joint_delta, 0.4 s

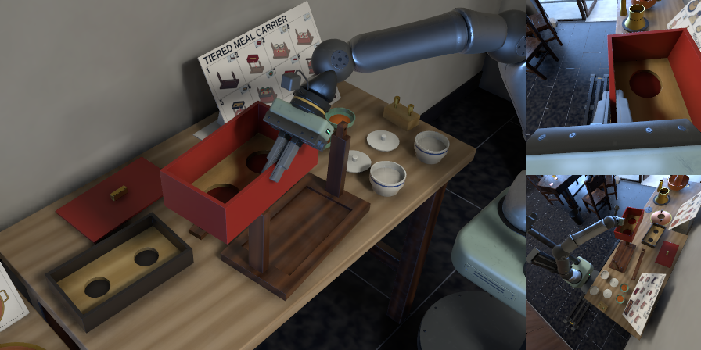R joints -44 25 21 71 28 47 130, 309 636 1127, -11 76 -64, 99 13 -1, 8. Torso joints 384. Base. Camera -251 1212 1849, 53 -52 -67, -69 -72 1

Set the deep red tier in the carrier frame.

R499499499501497497498492 B502396500
